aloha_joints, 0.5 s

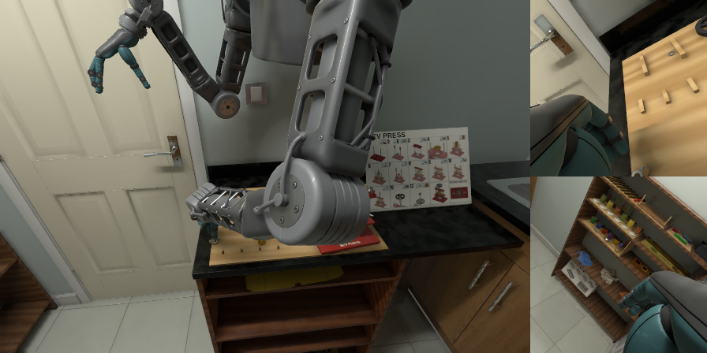R joints 10 11 -9 144 7 -115 16, 412 -206 1342, 0 0 -100, 100 0 0, 96, tips 15 -12 123, 21 106 124, 4 106 125, -13 107 122. L joints 22 29 -84 89 46 -31 -29, 256 -18 919, 0 0 -100, -4 100 0, 28, tips 15 -25 124, 24 -69 125, 6 -68 125, -10 -41 66. Torso joints 685. Base. Camera 294 580 1465, -29 -81 -51, -94 35 -2
[0.388, 0.499, -1.463, 1.559, 0.805, -0.545, -0.506, 0.30, 0.015, -0.025, 0.124, 0.024, -0.069, 0.125, 0.006, -0.068, 0.125, -0.010, -0.041, 0.066, 0.168, 0.200, -0.153, 2.510, 0.115, -2.004, 0.277, 1.00, 0.015, -0.012, 0.123, 0.021, 0.106, 0.124, 0.004, 0.106, 0.125, -0.013, 0.107, 0.122, 0.685, 0.000, 0.000, 0.000]

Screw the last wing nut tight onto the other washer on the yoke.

[0.390, 0.446, -1.498, 1.423, 0.876, -0.465, -0.587, 0.23, 0.015, -0.030, 0.124, 0.024, -0.066, 0.125, 0.006, -0.064, 0.125, -0.010, -0.041, 0.066, 0.168, 0.200, -0.153, 2.510, 0.115, -2.004, 0.277, 1.00, 0.015, -0.012, 0.123, 0.021, 0.106, 0.124, 0.004, 0.106, 0.125, -0.013, 0.107, 0.122, 0.685, 0.000, 0.000, 0.000]
